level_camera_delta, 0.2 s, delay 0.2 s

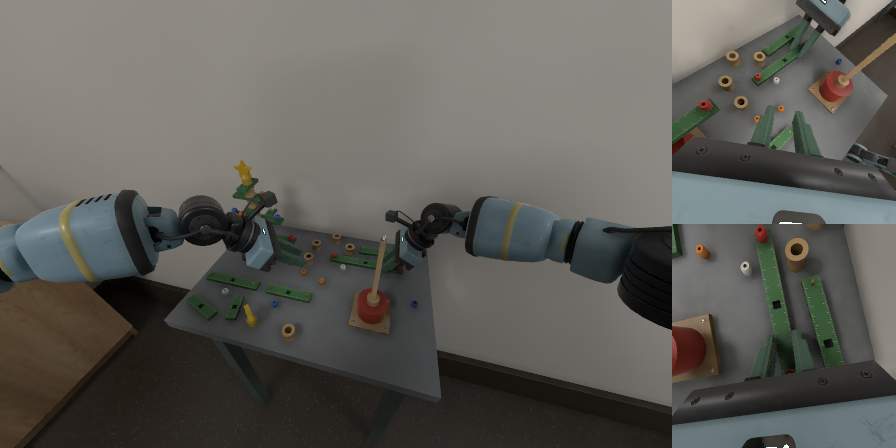R 137 482 426, -48 87 12, 24 1 97, 23. L -87 375 356, 65 71 27, 38 0 -92, 26. Base. Head 0 38. Camera 1298, 0 62 79, 100 0 0

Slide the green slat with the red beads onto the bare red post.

R501477496500500500477 L500500500
